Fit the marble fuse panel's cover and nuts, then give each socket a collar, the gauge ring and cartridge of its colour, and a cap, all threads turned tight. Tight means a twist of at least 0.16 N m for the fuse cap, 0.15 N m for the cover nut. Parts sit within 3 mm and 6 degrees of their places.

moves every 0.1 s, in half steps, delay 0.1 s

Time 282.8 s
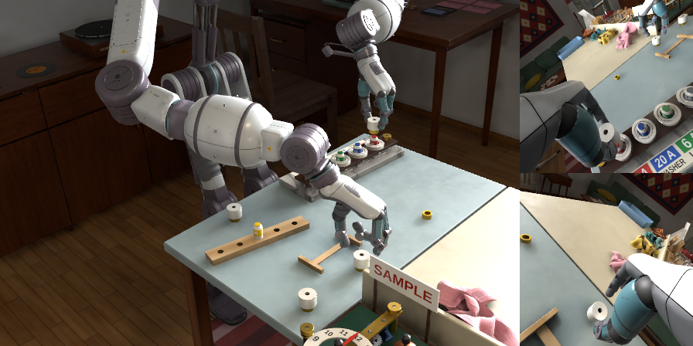C530 R546708523500600500590500456032t521521653i521594655m509554593e420638581 L571693641500600499445500584017t522468653i523416654m509445578e601645770

R500500497 L500508500
hold
L500500500
hold
hold
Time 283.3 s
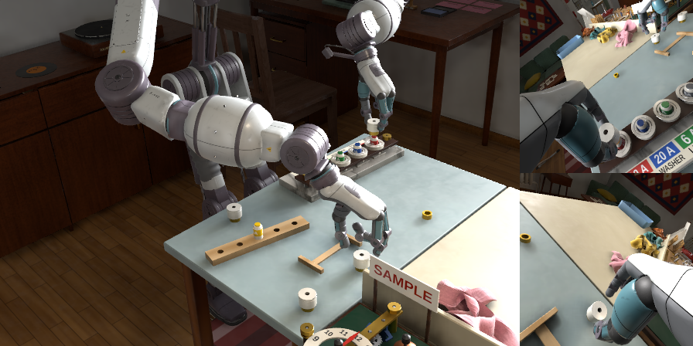C530 R546708522500600500590500456032t521521653i521594655m509554593e420638581 L571694641500600500445500584017t522468653i523416654m509445578e601645772

hold
L500502500
L503506500
L503510500
L502512501
L500512500
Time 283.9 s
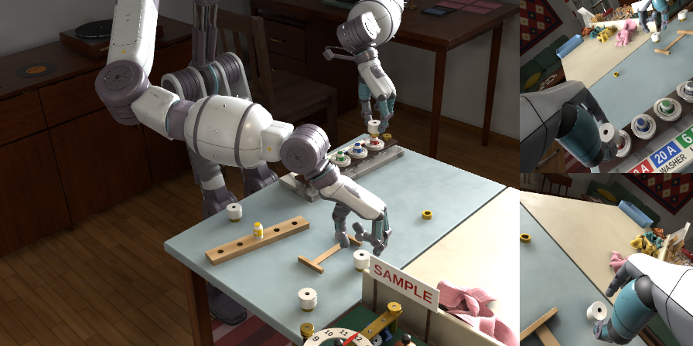C530 R546708523500600500590500456032t521521653i521594655m509554593e420638581 L572696641499600500445500584017t522468653i523416654m509445578e600645772

L500510500
L500510500
L502510501500498500500
L500512500
L500512500
